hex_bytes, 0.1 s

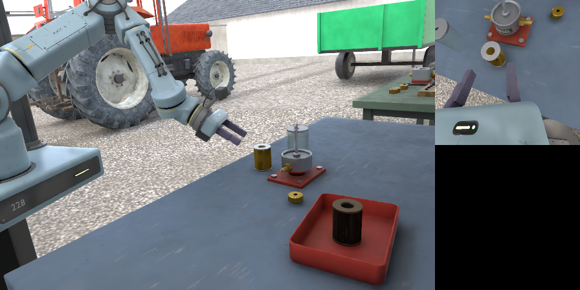R 24 236 788, 80 55 -25, -29 -1 -96, 60. Base. Camera 324, -3 30 95, 100 9 0

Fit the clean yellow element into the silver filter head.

7F87EB85D8008008002C2800800800
